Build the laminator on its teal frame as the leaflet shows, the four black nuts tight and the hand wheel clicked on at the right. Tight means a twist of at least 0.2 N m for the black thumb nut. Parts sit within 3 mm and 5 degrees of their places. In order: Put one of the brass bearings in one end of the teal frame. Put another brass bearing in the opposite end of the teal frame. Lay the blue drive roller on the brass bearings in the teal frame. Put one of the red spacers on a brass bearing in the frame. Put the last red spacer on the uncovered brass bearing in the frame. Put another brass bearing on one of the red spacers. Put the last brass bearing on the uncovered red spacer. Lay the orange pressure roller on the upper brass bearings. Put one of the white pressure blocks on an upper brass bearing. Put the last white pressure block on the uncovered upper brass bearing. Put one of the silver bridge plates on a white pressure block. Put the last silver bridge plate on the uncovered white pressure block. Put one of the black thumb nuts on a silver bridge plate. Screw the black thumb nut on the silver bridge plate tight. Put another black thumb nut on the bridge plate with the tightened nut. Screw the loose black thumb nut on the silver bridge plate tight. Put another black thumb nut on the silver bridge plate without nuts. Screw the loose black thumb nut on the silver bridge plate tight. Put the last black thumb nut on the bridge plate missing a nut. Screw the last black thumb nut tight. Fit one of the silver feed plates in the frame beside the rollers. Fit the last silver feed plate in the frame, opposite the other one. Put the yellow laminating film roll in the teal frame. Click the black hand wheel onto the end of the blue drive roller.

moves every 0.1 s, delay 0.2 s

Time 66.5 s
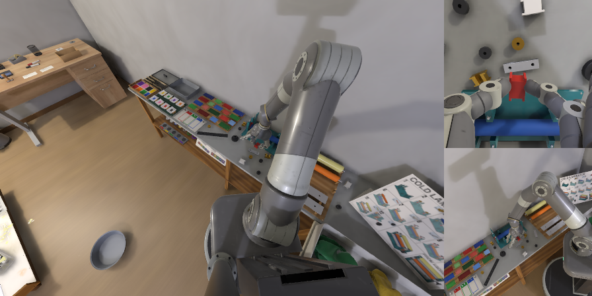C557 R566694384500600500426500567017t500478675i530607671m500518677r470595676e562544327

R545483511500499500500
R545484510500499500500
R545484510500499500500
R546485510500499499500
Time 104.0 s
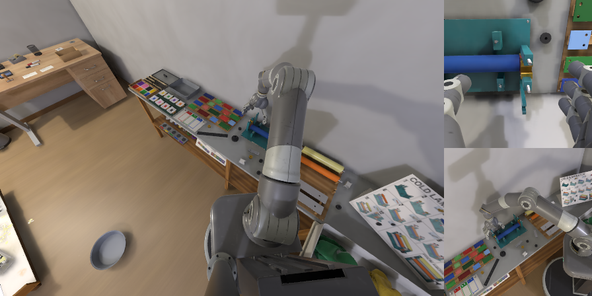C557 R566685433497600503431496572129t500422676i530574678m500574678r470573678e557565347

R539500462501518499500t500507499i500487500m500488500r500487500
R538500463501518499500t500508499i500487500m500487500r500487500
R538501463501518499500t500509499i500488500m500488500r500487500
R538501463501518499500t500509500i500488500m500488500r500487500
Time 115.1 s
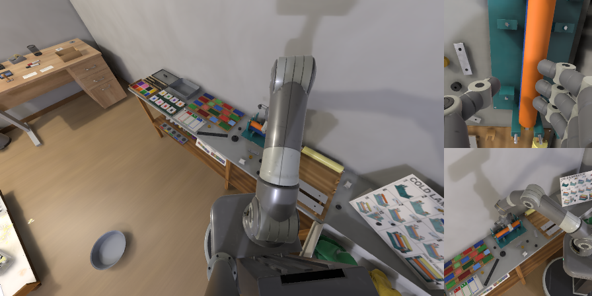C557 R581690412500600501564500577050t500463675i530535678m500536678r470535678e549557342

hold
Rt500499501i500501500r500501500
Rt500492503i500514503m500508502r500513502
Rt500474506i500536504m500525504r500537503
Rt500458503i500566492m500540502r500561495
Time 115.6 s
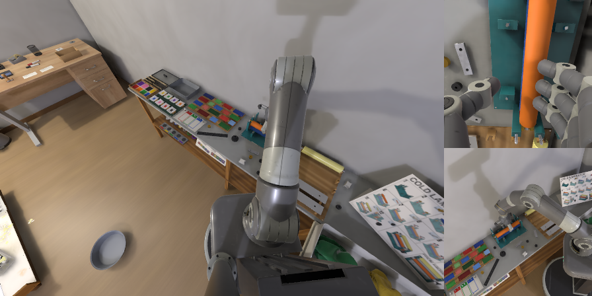C557 R581690412500600500564500577054t500461676i530539679m500537679r470538679e549558342

Rt500455498i500565483m500540499r500569481
Rt500470496i500544481m500531496r500543483
Rt500484496i500517490m500516496r500520488
Rt500491497i500507494r500513490
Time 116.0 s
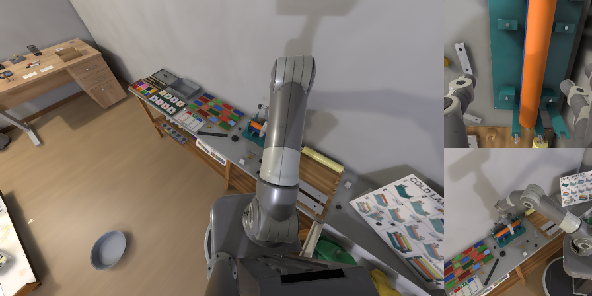C557 R581690412500600500564500577145t500415679i530613667m500584680r470612667e549558342

Rt500495498i500508493
R500500499t500502499i500511490m500497500
R496497495500499500500t500511499m500488500
R490495489t500510499m500488500
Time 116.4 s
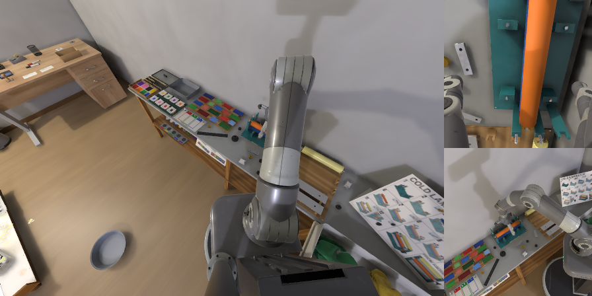C557 R581690412500600500564500577152t500409677i530616664m500589678r470624657e549557342

R482498481500498500500t500509499m500490500
R476504473500497500500t500508499m500489499
R472507468500497500500t500507500m500489500
R469508465500497500500t500507500m500489500
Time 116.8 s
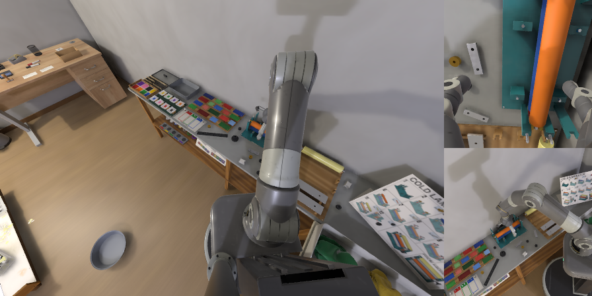C557 R573690404499600500561500579128t500422676i530619662m500573678r470624657e546552338

R467508464499497500500t500507500m500488500
R467509463499497500500t500507500m500489500
R468509463499497500500t500508500m500489500
R468509464500496500500t500508499m500488500
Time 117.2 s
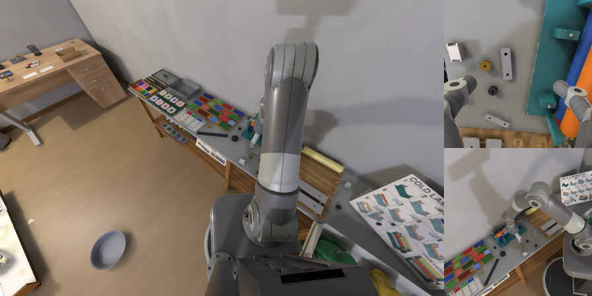C557 R559694388500600500558500582105t500430676i530619662m500559678r470624657e540545332

R468510464500496500500t500509500m500488496
R469511465499497500500t500509500m500488490
R474511471499497500500t500510500m500487483
R480513477t500510500m500489487
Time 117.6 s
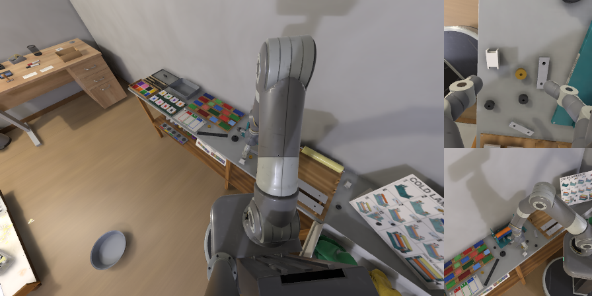C557 R545698372500600501553499585080t500439676i530619662m500543674r470624657e534541327

R489515487t500509499m500492492
R497515496t500511493m500497498
R500509500t500512487m500497499
Rt500512484
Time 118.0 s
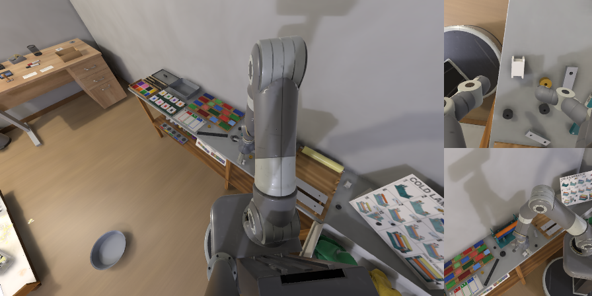C557 R539704366500600500552500586057t500451674i530619662m500531660r470624657e532543329

Rt500512488
Rt500506499i500505495m500496499
Rt500503504i500503498m500488496r500497502
Rt500497501i500506495m500501500r500500499
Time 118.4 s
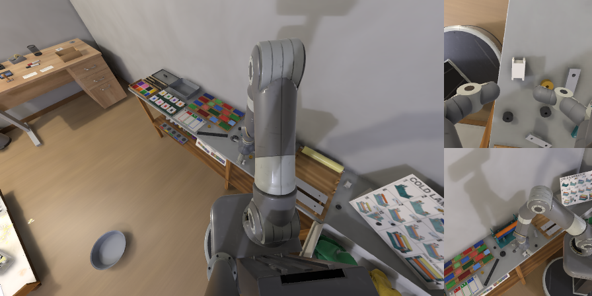C557 R539705366500600500552500586039t500466659i530619662m500529660r470624657e532544330

Rt500500496
R500501500t500501496
R499508500500499500500
R499516501t500502499r500503497
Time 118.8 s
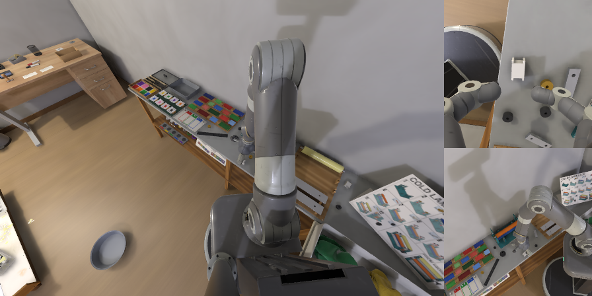C557 R539705366500600500552500586039t500466659i530624658m500529660r470619662e532544330

R499521501
R499523501r500506495
R499521500
R500517500r500507493
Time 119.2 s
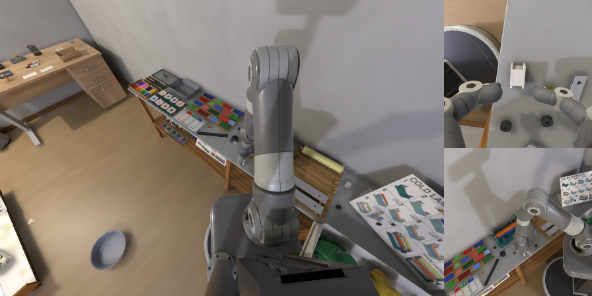C557 R538714366500600500551500586038t500468658i530624657m500529660r470618662e533550337

R500511500r500503497
R500507499r500502498
hold
Rr500504496
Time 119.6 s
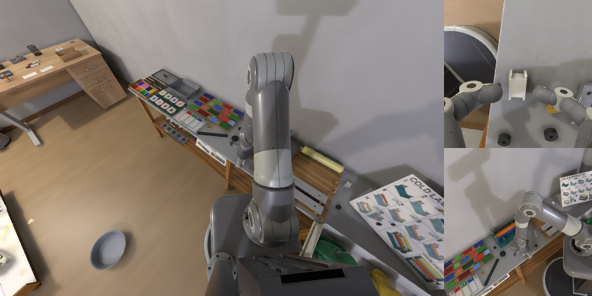C557 R538719366500600500551500586038t500468658i530624657m500529660r470622660e534555341

hold
R500500500
Rr500504496
hold
Rt500509500m500492500r500503497
Rt500512500m500489500
Rt500511500m500488500
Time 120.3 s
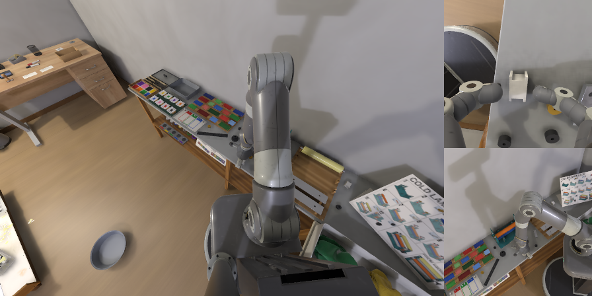C557 R538720366500600500551500586038t500468658i530624657m500529660r470622660e534555341

Rt500508500m500490500
Rt500507500m500495500
Rt500496499m500498499
Rt500498497i500497502m500494496r500501499
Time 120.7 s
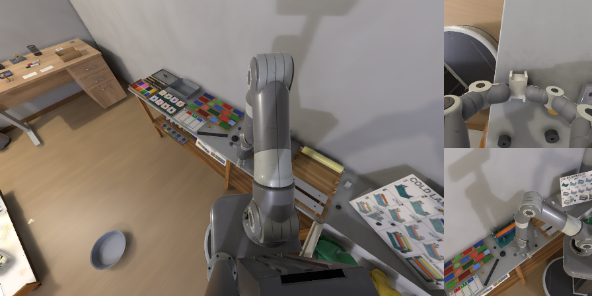C557 R538719366500600500551500586016t500479659i530624657m500518661r470621660e534555341

Rt500500496i500493506m500491494r500497503
R500497500t500503497i500493506m500493496r500493505
R500491500t500507497i500492506m500492497r500492506
R500484500i500492506r500492506
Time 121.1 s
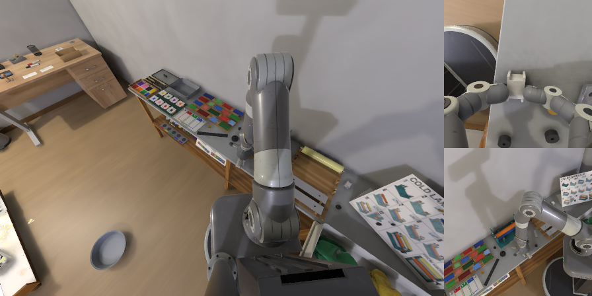C557 R538720366500600500551500586017t500476657i530620661m500516658r470618663e534555341

R500477500i500492506r500492505
R501469505500497500500i500492505m500490496r500494504
R504464514500492500500
R507465526500486500500r500496502
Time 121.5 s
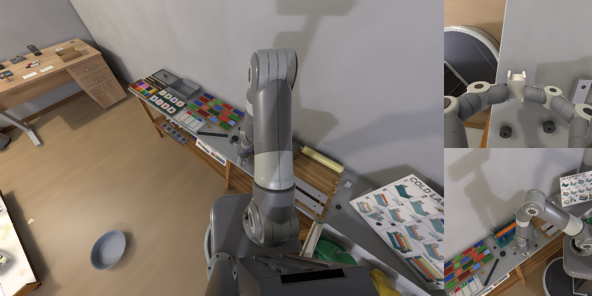C557 R538711366500600500550500586016t500477657i530611668m500517660r470607670e533547333

R510472537499480500500i500495503r500497502
R512478544499476500500i500493504r500497502
R512481547500475500500i500494503r500497501
R512482547500475500500r500499500
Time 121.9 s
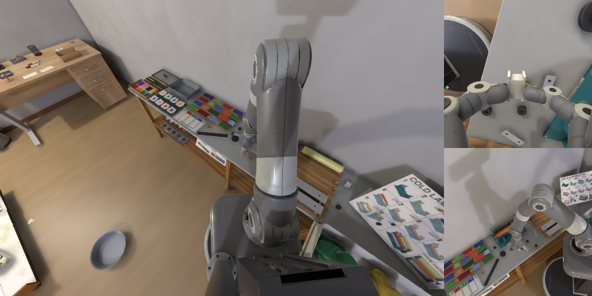C557 R542697379500600500527500596016t500477657i530603673m500516660r470604673e536543330

R513482547500474500500i500498501r500499500
R513482547500474500500i500497501r500497501e511512513
R512482547501475500500
R512482547501475500500r500496502
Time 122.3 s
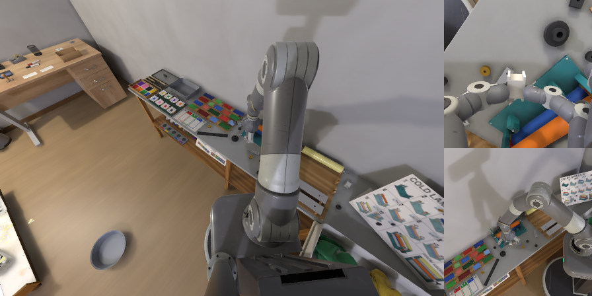C557 R548689400500600500487500599016t500477657i530598675m500516660r470601674e542548335

R513482547501474500500i500499500r500496502
R513484547500474500500
R512485547500474500500
R510495544501477500500
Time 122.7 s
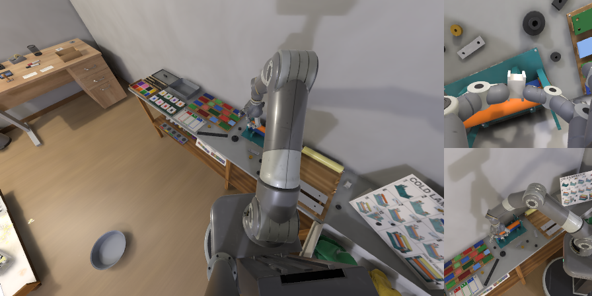C557 R553681421500600500449500586016t500477657i530595676m500516660r470596676e548557342

R509513536501481500500
R506526523501487500500
R503530510
R500525502
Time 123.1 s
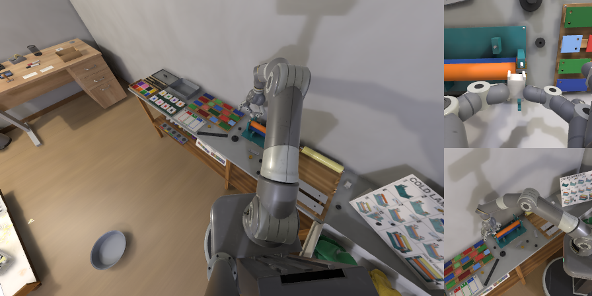C557 R558682438500600499424501565016t500477657i530595676m500516660r470595676e552572351

R499518499
R500511499
R500504500
hold
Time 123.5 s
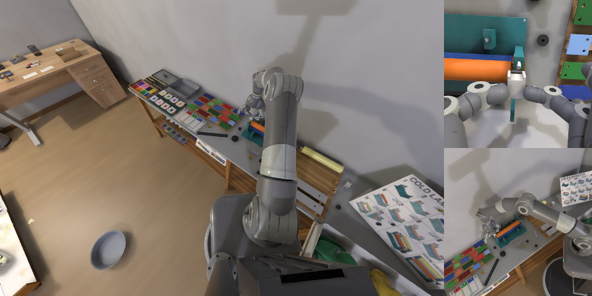C557 R558692440500600499423500564016t500477657i530595676m500516660r470595676e553576353

hold
R499501500503499501500
R498503500505499501500
R499504500503500501500
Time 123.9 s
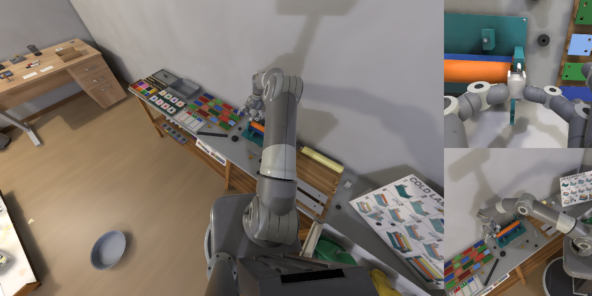C557 R558693440499600501423499563016t500477657i530595676m500516660r470595676e553575353

R499505500
R500507501
R500508500
R500507500
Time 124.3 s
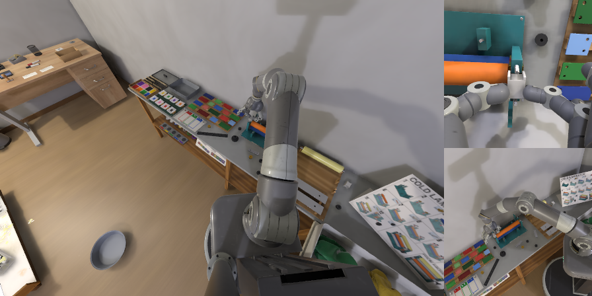C557 R558695440498600504423496563016t500477657i530595676m500516660r470595676e554575353

R500507500
R500505500t500506498m500489494
R500504500
hold
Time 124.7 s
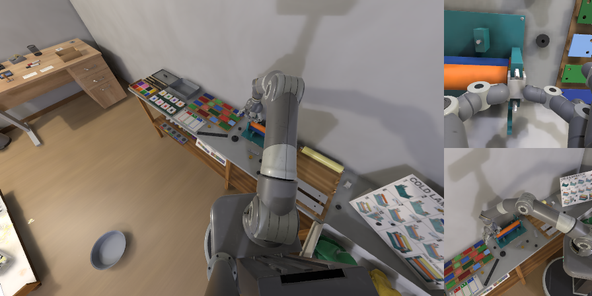C557 R558698440498600504423496563016t500477658i530595676m500516660r470595676e554577353

hold
hold
hold
hold
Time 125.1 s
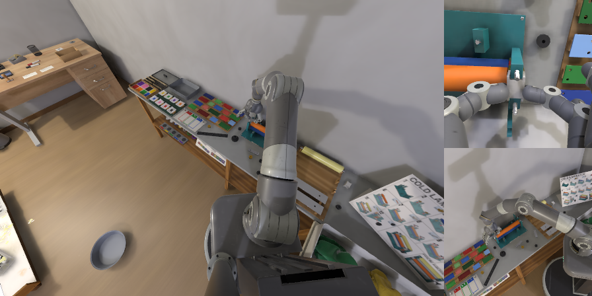C557 R558699440498600504423496563016t500476658i530595676m500516660r470595676e554577354

R500501500t500503498m500495497
Rt500501500m500499500
Rt500498500m500502500
Rt500497500m500503500
Rt500495500m500505500
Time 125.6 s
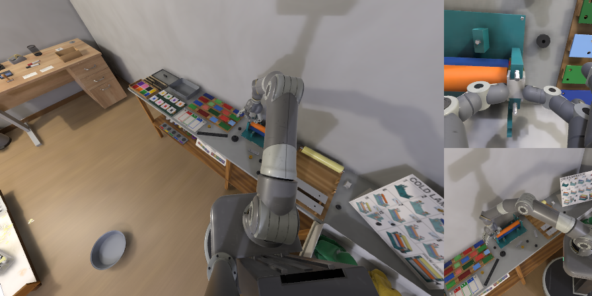C557 R558699440498600504423496563016t500476658i530595676m500516660r470595676e554577354

Rt500493500i500513493m500510500r500513493
Rt500496500i500520489m500509500r500518490
Ri500520488r500522486
Ri500516489r500516489
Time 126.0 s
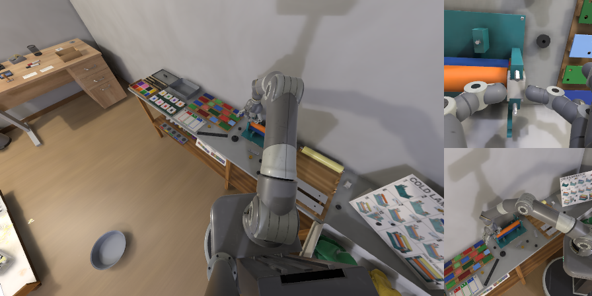C557 R558699440498600504423496563029t500471658i530602673m500523660r470602673e554577354

Ri500511492r500511491
R500497500i500507494r500506495
R500493500r500503497
R500487499i500502498r500505496
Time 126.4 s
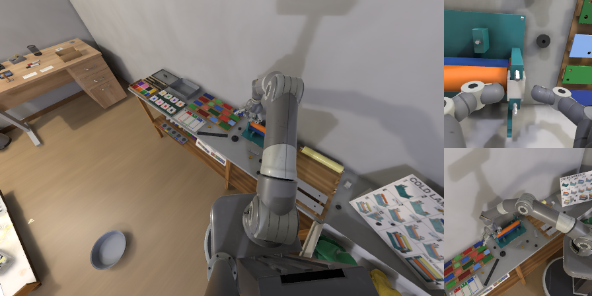C557 R558699440498600504423496563034t500470658i530623659m500527660r470621660e554577354

R500483499i500505496
R500483500r500502498
R500487500i500502498
R500493500
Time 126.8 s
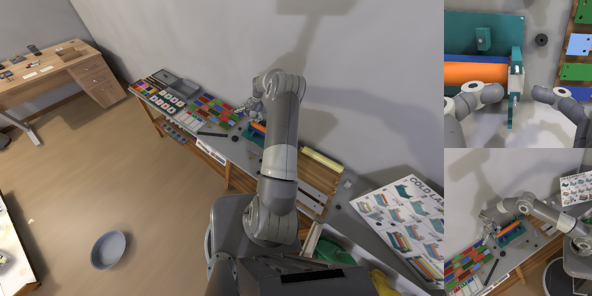C557 R558693440499600504423496563034t500470658i530624658m500528660r470625657e554573352

R500497500
hold
hold
hold
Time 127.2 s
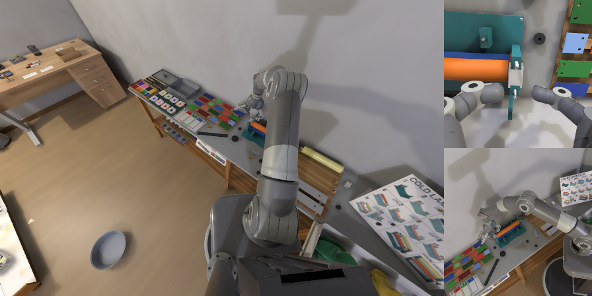C557 R558690440498600504423496563034t500470658i530624657m500528660r470625657e554572351

hold
Rt500498502m500502502
Rt500487512m500516512
Rt500465520m500538519
Rt500447515m500548515
Rt500454506m500540506
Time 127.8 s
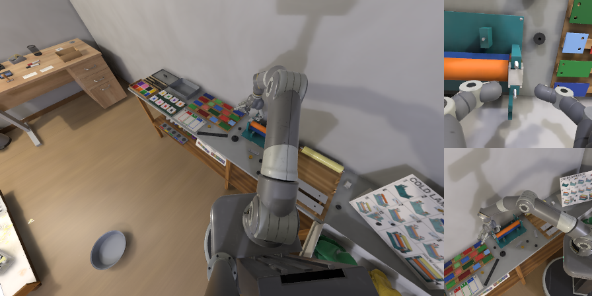C557 R558690440499600504423496563066t500456671i530624657m500546674r470625657e554572351

Rm500525499
Rt500487497m500513498
hold
Rt500497499
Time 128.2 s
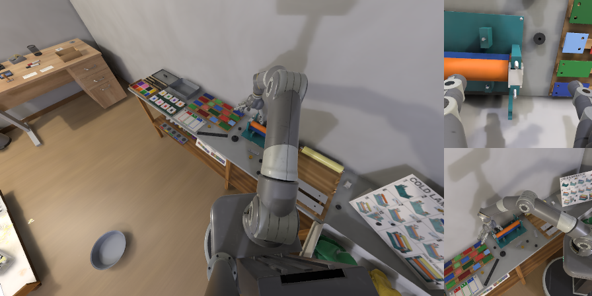C557 R558690440499600504423496563152t500410677i530624657m500588679r470625657e554572351

R502496498t500506500m500492500
R505489496t500511500m500488500
R513486489t500511499m500490499
R524491481t500509499m500490499
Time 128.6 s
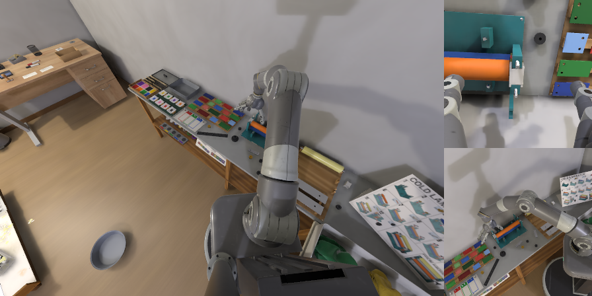C557 R559688439499600504423496563144t500415677i530624657m500582679r470625657e554571350

R533497474t500507499m500489499
R539501469t500506500m500488500
R541502467500499500500t500506500m500488500
R542502466t500507500m500487500
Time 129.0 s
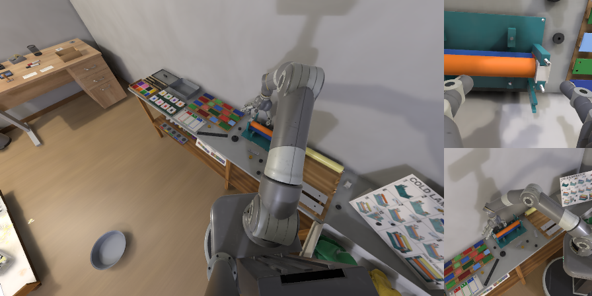C557 R572686428499600505423496563121t500425676i530624657m500569678r470625657e561562343

R541502466t500508499m500488500
R541502467499500501500t500508499m500488500
R541502467t500508499m500488500
R542502466499499500500t500509500m500488500
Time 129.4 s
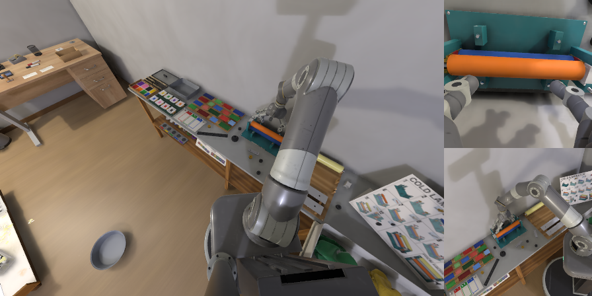C557 R590687413498600505422495562097t500433676i530624657m500554678r470625657e571556335

R542502466t500510500m500488500
R542502467t500510500m500488500
R542503467t500510500m500488500
R541502466t500511500m500488500
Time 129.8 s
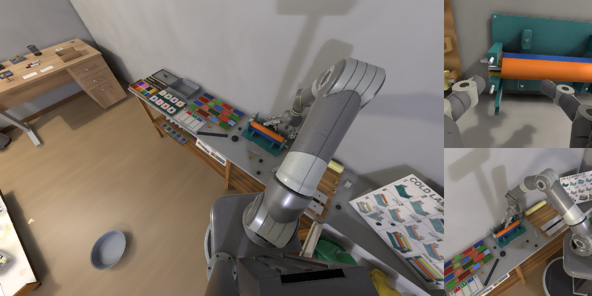C557 R609688398498600504421496561072t500444676i530624657m500539678r470625657e581554327

R541502467500499500500t500512500m500495500
R542502467t500512500m500495500
R542503466t500512500
R541502466t500512500
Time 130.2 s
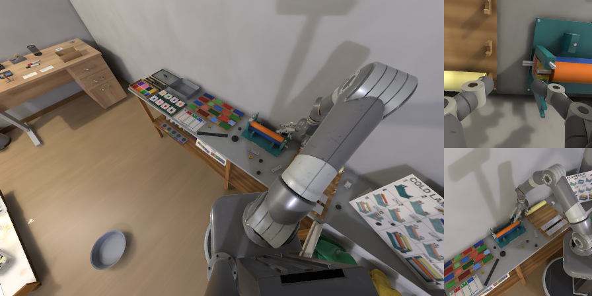C557 R627689383497600504421495561049t500456676i530624657m500529678r470625657e590553319

R541502467500500501500t500512500
R541502467t500501500m500495499r500499501
R541503467499499500500t500502500m500499500r500500499
R541502467t500502500m500498500r500499500
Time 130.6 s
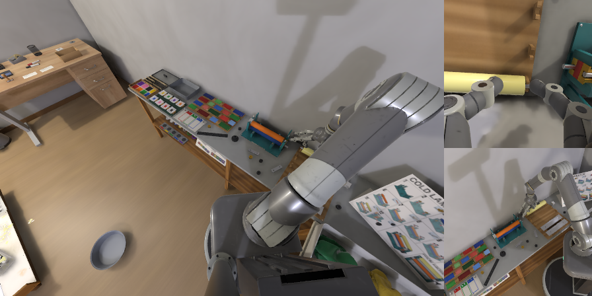C557 R645690368496600504421494560034t500468676i530624657m500526678r470624657e599554310

R542502467t500507499i500496503m500493498r500496503
R542502466500500500500t500501500i500500499m500501500r500501499
R542503466t500502500m500504501r500502499
R541502467i500503498
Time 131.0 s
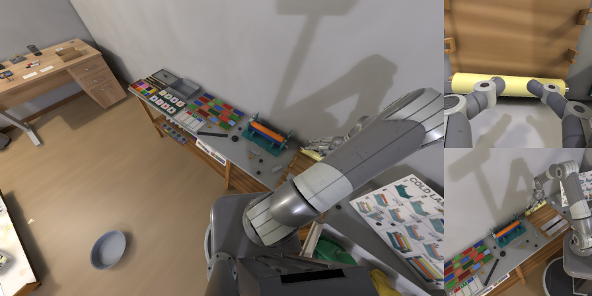C557 R664691352496600503420495560027t500471675i530622659m500521677r470622659e608558302

R541502467500499500500i500501500
R542502466i500501500m500501500
R541504467
R540506468
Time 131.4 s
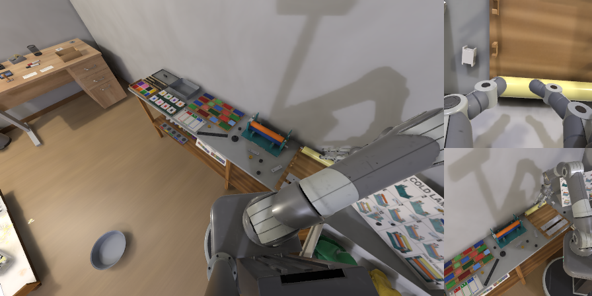C557 R682692337496600503419494559032t500471676i530625657m500526678r470625657e616565294

R535510472
R526517479
R515520488i500501499
R505519496
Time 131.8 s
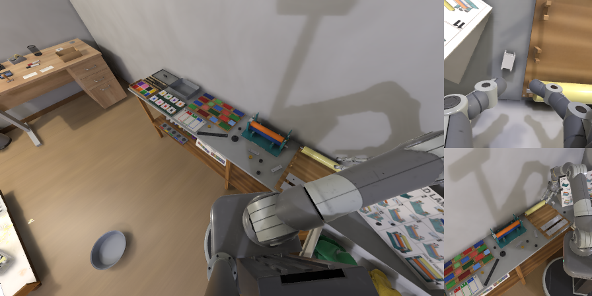C557 R697697325495600504419494559032t500472676i530624658m500527678r470625657e624575289

R500513499
hold
hold
R499500500500499500500
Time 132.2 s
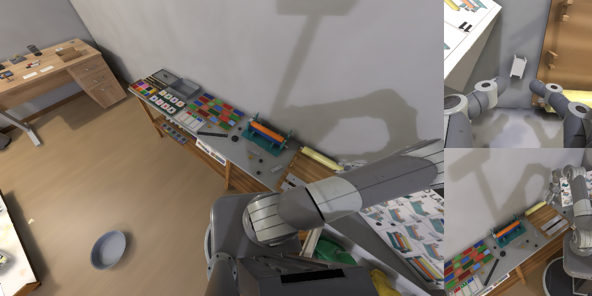C557 R699703324496600503419495559032t500472676i530623658m500527678r470625657e626579289

hold
R500500500
R500504500
R499512500
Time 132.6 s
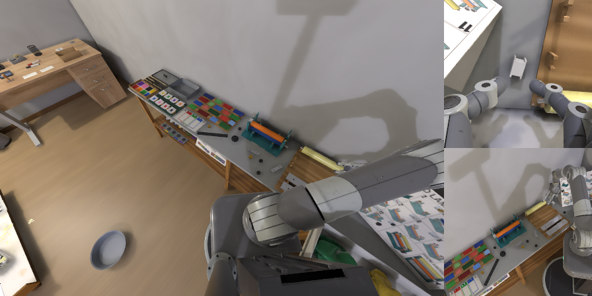C557 R698703324496600503419494558032t500472676i530623658m500527678r470625657e626579289

R499520500500499500500
R499524500
R499522500
R498519500
